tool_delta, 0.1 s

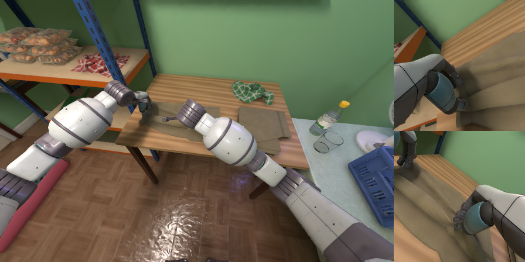R -37 553 498, 0 99 14, 4 -14 99, 0, tips 20 50 154, 31 65 156, 5 60 153. L -293 574 603, 0 100 4, -3 4 -100, 41, tips 21 -28 153, 30 -89 154, 6 -88 154. Base. Head 0 52. Camera 1386, 0 78 62, 100 0 0

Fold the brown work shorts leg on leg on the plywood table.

R500500500t506539482i497471486m502490494 L499500506500500500499t500500500i500500500m500500500 B500500500
